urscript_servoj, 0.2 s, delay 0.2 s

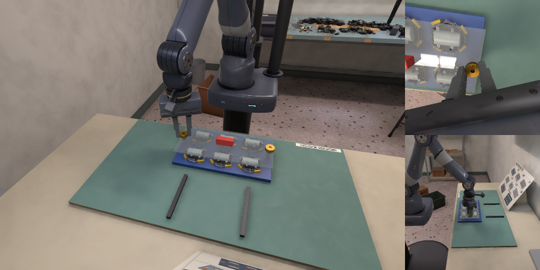R joints 14 35 97 1 48 142, 465 -97 71, 1 0 -100, 41 -91 0, 23. Torso joints 473. Base. Camera 938 105 476, -74 -22 -63, -27 96 -3
servoj([0.2409, 0.6163, 1.6894, 0.0092, 0.8314, 2.4747])
rq_move(201)
set_torso([0.473])
set_base([0.000, 0.000, 0.0000])

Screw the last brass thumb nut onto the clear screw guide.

servoj([0.2416, 0.6176, 1.6885, 0.0054, 0.8293, 2.8757])
rq_move(254)
set_base([0.000, 0.000, -0.0002])
